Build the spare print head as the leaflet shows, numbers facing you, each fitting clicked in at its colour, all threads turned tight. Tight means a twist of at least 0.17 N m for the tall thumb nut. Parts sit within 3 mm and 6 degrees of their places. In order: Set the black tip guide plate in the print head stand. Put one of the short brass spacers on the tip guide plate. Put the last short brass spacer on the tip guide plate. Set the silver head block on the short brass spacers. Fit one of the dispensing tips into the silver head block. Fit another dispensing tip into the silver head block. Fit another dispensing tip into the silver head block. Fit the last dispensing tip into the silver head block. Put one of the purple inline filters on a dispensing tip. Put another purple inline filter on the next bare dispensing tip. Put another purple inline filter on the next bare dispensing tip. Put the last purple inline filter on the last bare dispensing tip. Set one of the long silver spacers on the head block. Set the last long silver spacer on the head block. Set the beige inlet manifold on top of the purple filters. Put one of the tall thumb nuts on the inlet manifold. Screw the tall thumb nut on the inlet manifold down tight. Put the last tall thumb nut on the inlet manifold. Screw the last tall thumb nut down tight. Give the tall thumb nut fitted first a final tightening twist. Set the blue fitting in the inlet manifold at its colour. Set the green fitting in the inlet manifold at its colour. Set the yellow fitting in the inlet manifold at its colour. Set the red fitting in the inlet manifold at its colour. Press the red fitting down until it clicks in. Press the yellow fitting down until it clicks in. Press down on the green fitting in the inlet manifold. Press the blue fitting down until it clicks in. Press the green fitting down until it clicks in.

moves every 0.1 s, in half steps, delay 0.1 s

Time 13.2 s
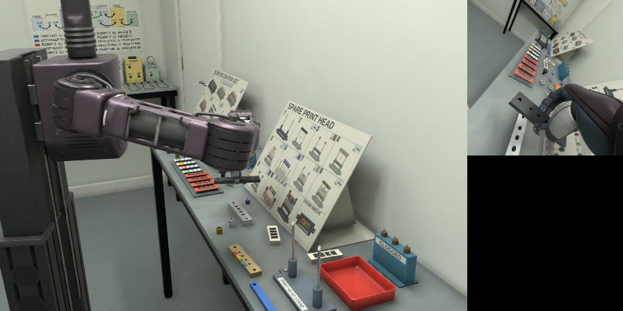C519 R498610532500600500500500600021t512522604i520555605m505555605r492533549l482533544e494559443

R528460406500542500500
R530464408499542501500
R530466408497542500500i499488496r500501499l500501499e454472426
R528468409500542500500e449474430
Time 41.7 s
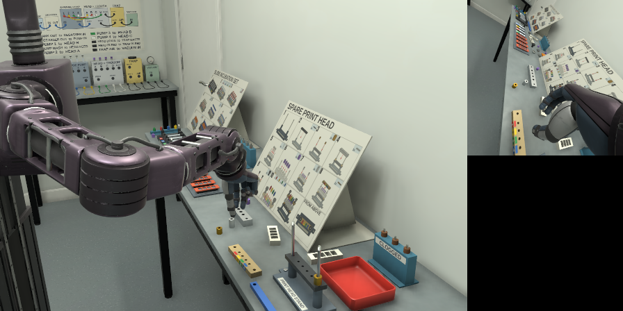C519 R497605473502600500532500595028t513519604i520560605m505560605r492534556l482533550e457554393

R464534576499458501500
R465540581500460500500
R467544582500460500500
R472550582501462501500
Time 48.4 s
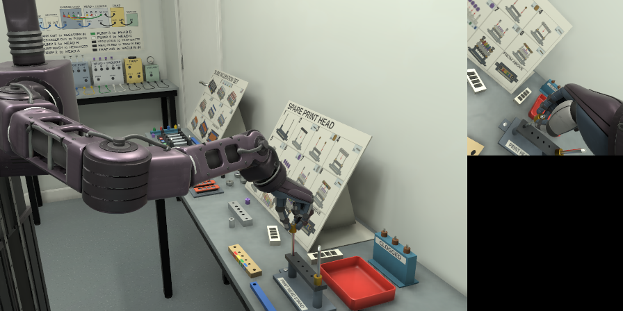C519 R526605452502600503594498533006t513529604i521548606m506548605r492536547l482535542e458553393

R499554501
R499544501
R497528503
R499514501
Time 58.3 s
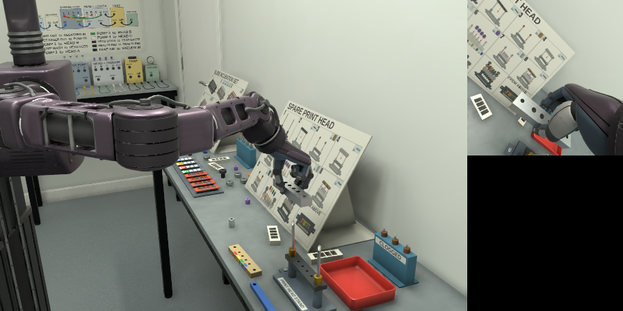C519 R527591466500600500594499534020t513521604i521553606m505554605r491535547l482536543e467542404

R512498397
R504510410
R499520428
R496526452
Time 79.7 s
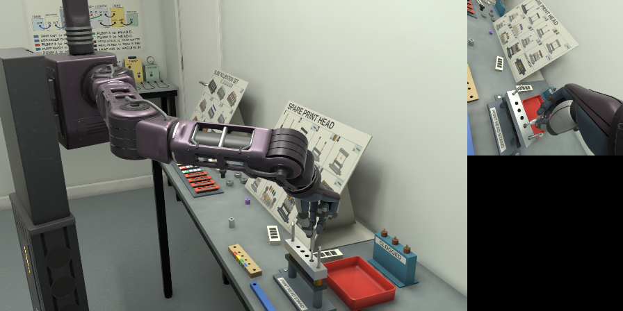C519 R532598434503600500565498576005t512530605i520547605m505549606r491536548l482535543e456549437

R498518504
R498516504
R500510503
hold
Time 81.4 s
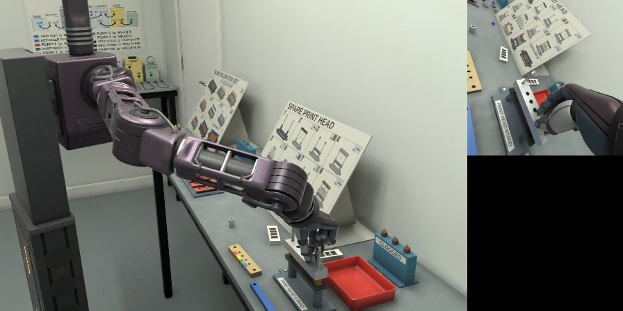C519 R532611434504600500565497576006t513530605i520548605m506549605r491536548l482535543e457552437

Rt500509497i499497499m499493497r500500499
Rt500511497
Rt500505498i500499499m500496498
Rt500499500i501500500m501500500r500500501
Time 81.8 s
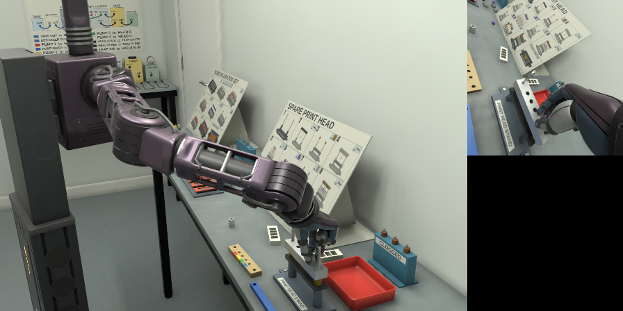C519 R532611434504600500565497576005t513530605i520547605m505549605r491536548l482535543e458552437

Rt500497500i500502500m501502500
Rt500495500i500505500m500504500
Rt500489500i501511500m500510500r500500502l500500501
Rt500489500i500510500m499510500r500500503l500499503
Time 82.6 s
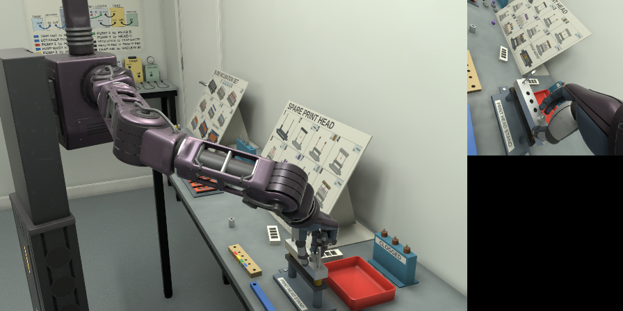C519 R532611434504600500565497576029t513517604i520559605m506559605r491534553l482534546e457552437

Rr500500503l501499502
Rr500500501l500500501
Ri501500500l500500501
hold
R498490504
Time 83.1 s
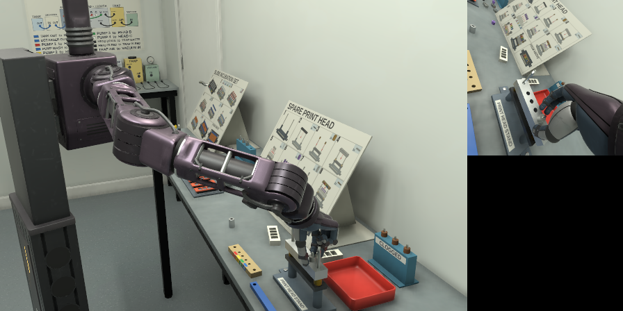C519 R532611433504600500565497576026t513520604i520559605m505559605r491534556l482533550e457552437

R498472504
R498452504
R499436501
R498434507
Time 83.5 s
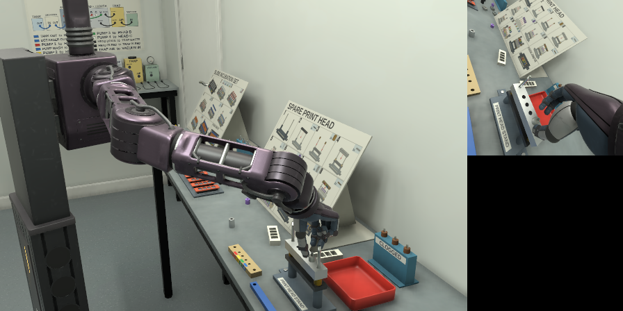C519 R532605434504600500565497576026t513520604i520559605m505559605r491534556l482533550e456551437

R497442514i499500500
R494448535
R493450561
R491454587
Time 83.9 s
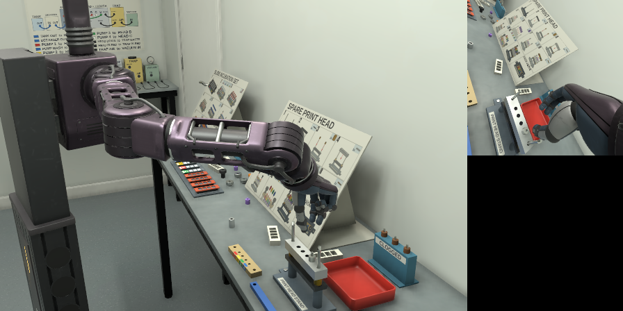C519 R532594437504600500565498576026t513520604i520559605m505559605r491534556l482533550e454548436

R487458607500502500500
R485464617
R486470621
R485476622501502501500
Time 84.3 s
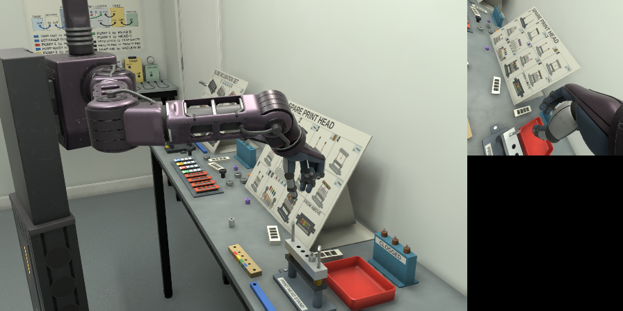C519 R529586457504600499566498576026t513520604i520559605m505559605r491534556l482533550e448545434

R485482622501504501500e510494502
R485484622
R488486623503504500500
R486490624
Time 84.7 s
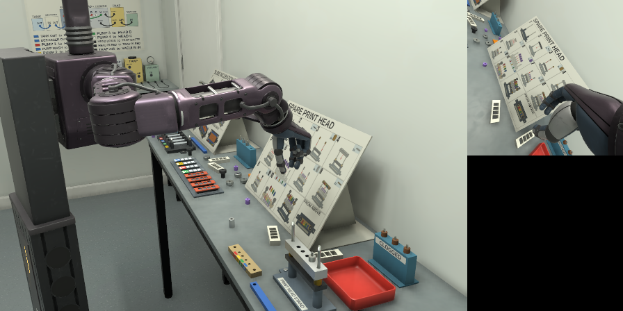C519 R526582480504600499567498574026t513520604i520559605m505559605r491534556l482533550e449543435

R486492624501504501500
R485496622
R485498622501504501500
R485498622
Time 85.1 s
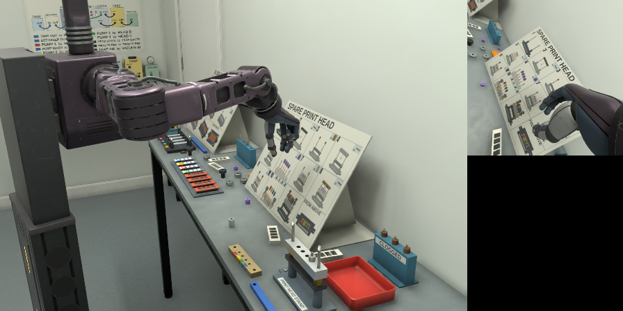C519 R523581507503600499569498573026t513520604i520559605m505559605r491534556l482533550e463541439

R485500622501504501500
R485502625501504501500
R486504624501504501500
R485506622500504500500
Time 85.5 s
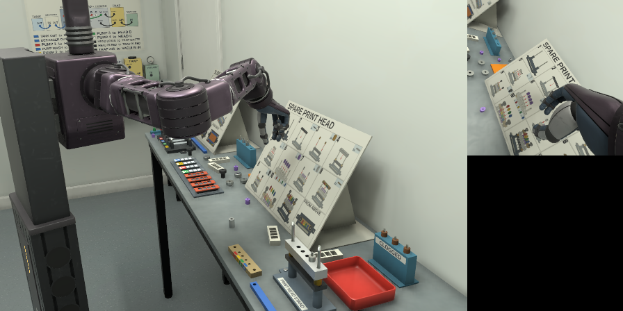C519 R520581528502600500570499571026t513520604i520559605m505559605r491534556l482533550e476543447

R483508621500504500500e588516590
R483512621500504500500e581510600
R483512621
R483514621501504501500e563500610
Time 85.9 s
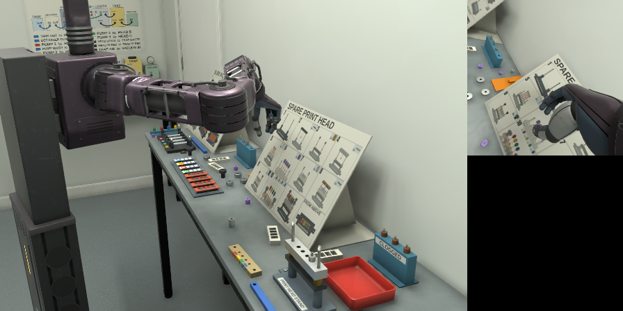C519 R517583551502600499572499569026t513520604i520559605m505559605r491534556l482533550e493547465

R483516621e555484613
R485516620501504499500
R483520618501504499500
R483522618
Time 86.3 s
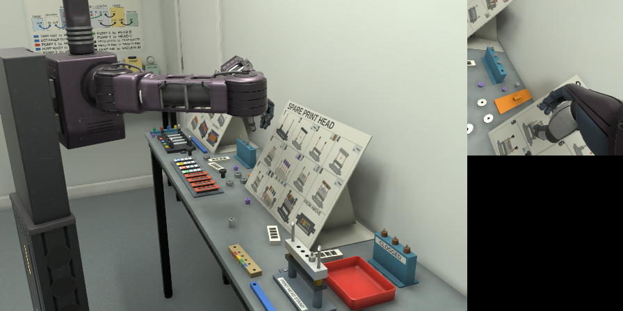C519 R514586574502600500574499568026t513520604i519559605m505559605r491534556l482533550e504545488

R483526618500502500500
R483528618500502500500
R483530618500504500500
R484534615
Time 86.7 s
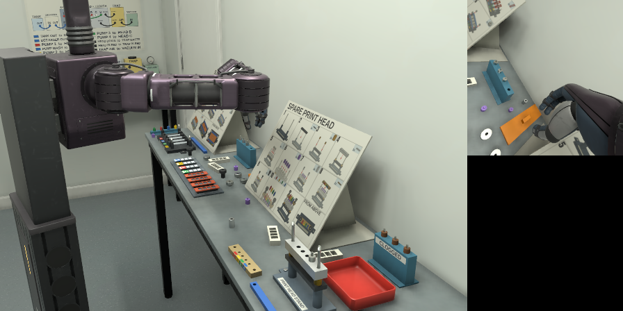C519 R511592597501600499575500566026t513520604i520559605m505559605r491534556l482533550e507549512

R484538613503502500500
R484542607503502500500e474456608
R486544600e467456600
R493540585
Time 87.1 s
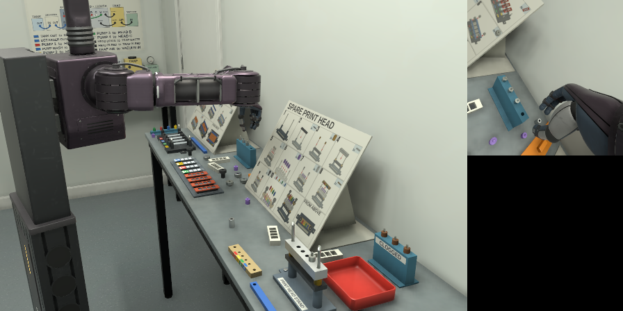C519 R508600619500600500576500565026t513520604i520559605m505559605r491534556l482533550e503550534

R490544566500502500500
R494540546
R496534528
R497522514
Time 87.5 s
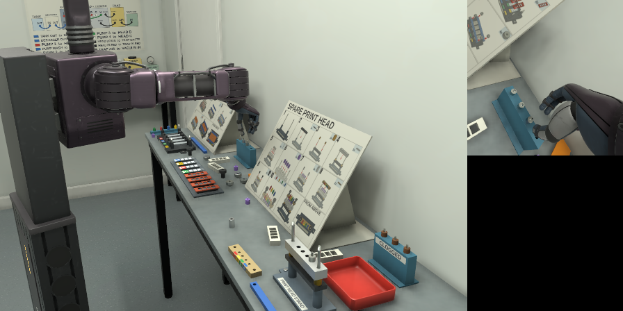C519 R507608631500600499577500564026t513520604i520559605m505559605r491534556l482533550e496550549

hold
hold
R499500499
hold
hold
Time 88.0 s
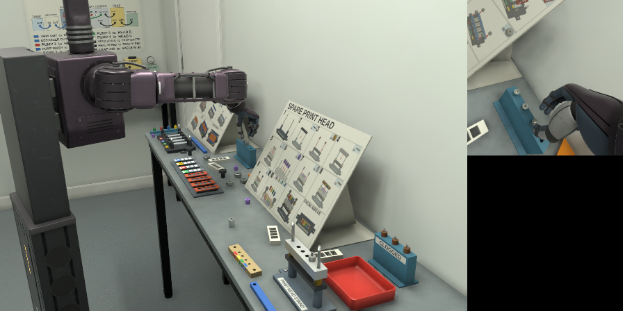C519 R507610632500600500577500564026t513520604i519559605m505559605r491534556l482533550e495552550

hold
hold
R497498497
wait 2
R497500500
hold
R497502500
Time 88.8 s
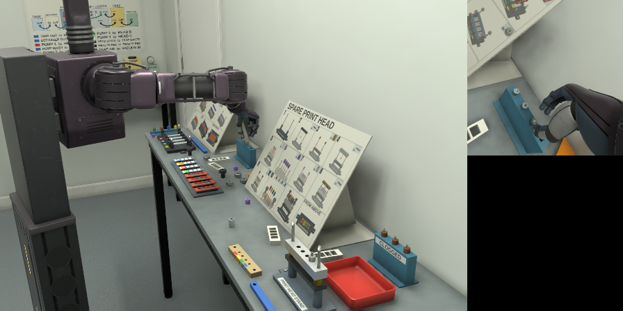C519 R507610632500600500577500564026t513520604i519559605m505559605r491534556l482533550e495552550

R499514501
R499530501
R499536501
R499530501
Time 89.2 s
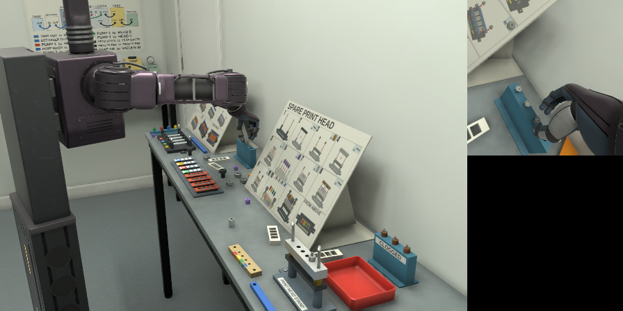C519 R507614632500600500577500564026t513520604i519559605m505559605r491534556l482533550e495554550

R497518500
hold
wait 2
Rt500504500i500496500m500494500
hold
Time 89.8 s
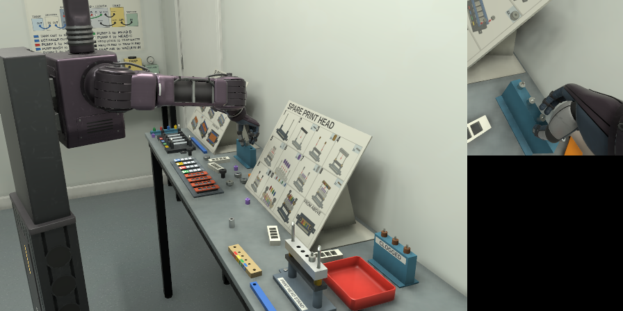C519 R507617632500600500577500564026t513520604i520559605m505559605r491534556l482533550e494557551

Rt500504500i500496500m500494499
Rt500503500m500494499
Rt500503500i500501500m500495500
Rt500503500i500502500m500496500
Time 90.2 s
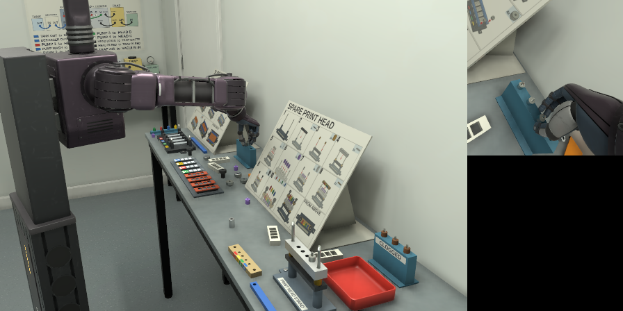C519 R507617632500600500577500564016t513524604i520554605m505551605r491534556l482533550e494557551

Rt500504500m500495500
Rt500504500m500501500
Rt500504500m500501500
R497500500501500501500t500503499i500498500m500497499
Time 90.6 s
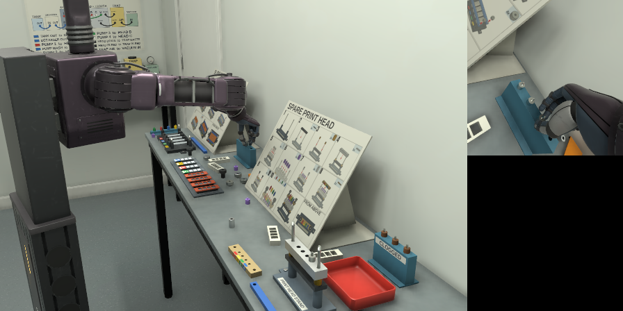C519 R507617632500600500577500564012t513528605i520556605m506549606r491534556l482533550e494557551

Rt500506498i500496499m499493497r500500498l500501498
Ri500496499l501500498
R497488500t500503499i500499500m500496499r500500497l501500498
R497470500i500499500m500496499l501500498
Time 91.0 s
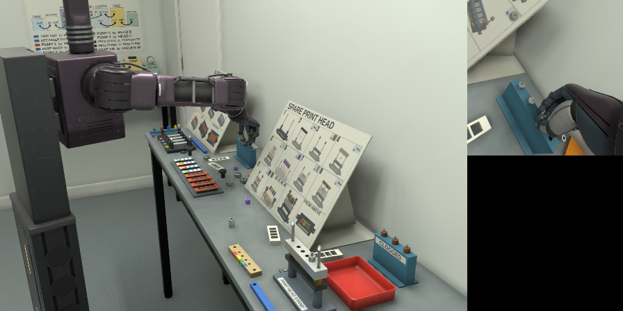C519 R507617632500600500577500564009t513529604i520553605m505548605r491534554l482533548e494557550

R497446500t499503499r500500498
R497428500t499504499m500495498r500500498l500500498
R499418499
R497416497
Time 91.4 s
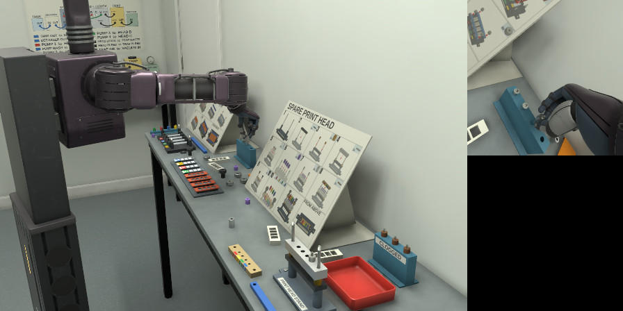C519 R507609632500600500577500564009t513529604i520552605m505547606r492534552l482533546e495553550

R501420483r500501498l500501499
R502426460
R506434432e528434436
R508442408e531422412
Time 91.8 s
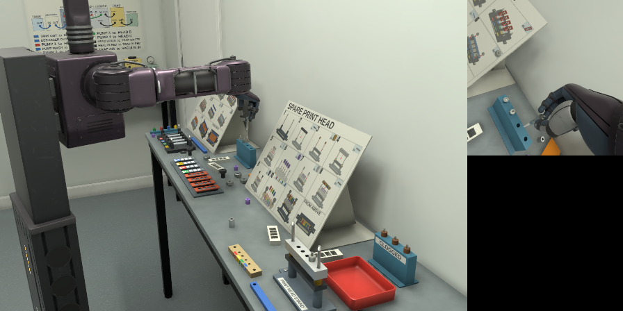C519 R508593629500600500577500564009t513528604i520552605m506547606r492535550l482534545e498544545

R509452391t499507498i500499500e527428399
R511462384t499508498m499495498r500501499l500500499e525454388
R512470380t499508497i500498499m499494497r500501498l500501499e519474382
R512476380t499509497m499493497e512484380
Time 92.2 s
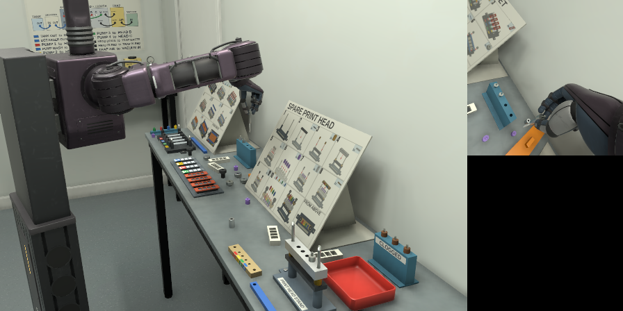C519 R510583609500600501577499564008t513529604i520552605m505548606r492535549l482534545e504532527

R511478379l500501499e504492377
R511480379i500499500m500492497e494494375
R510484377m500492496
R510484377
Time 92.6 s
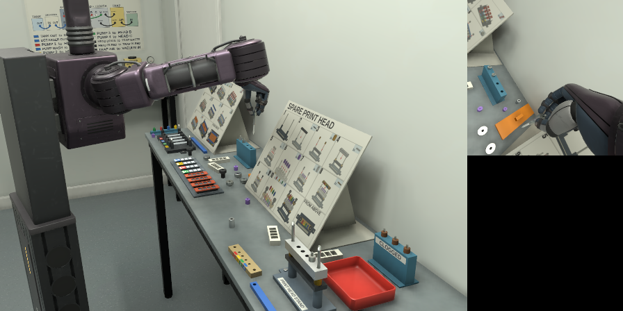C519 R513579586500600501577499564006t514530604i520551604m505547606r492536548l482535543e505530503

R511486376497498500500
R512488380
R511490379
R512492380
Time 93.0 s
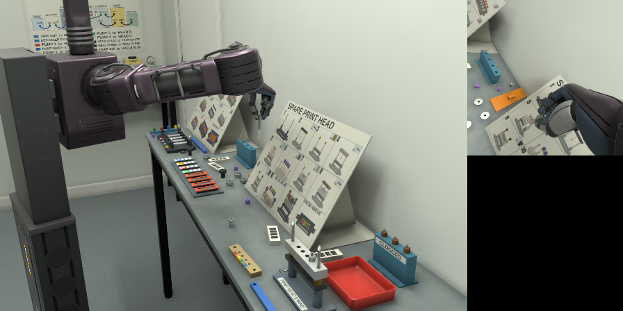C519 R516576562500600500576500565006t514530604i520550604m505547606r492536548l482535543e499533479

R511492379t498507498r500501499
R512494380500498500500
R512494380
R512494380
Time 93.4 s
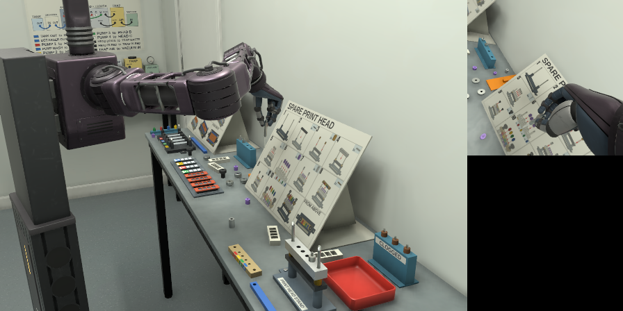C519 R519575539500600501576499565006t514530604i520550604m505547606r492536547l482535543e487540458

R512496380
R512498380
R512500380
R512500380t497508498m500493497
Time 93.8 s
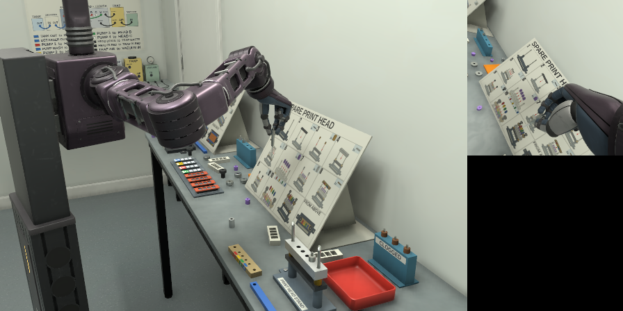C519 R521574515500600501576499566006t514530604i520550604m505547606r492537547l482535543e471547444

R512502380
R514504382499498501500e439500475
R515504380e440482476
R514506382e451474482
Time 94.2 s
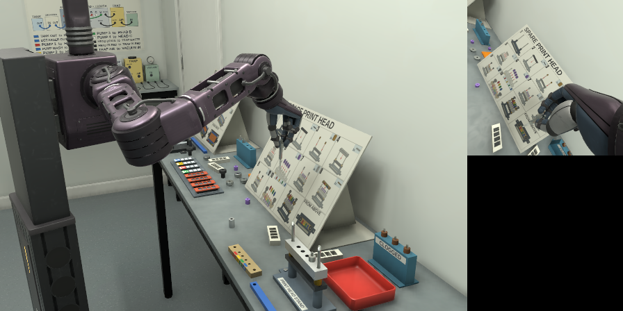C519 R524575491500600501575499566006t513530604i520550604m505547606r492537547l482535543e457551437

R514508382e461480487
R514512382e471486492
R514516382e485488495
R515522383e496490498
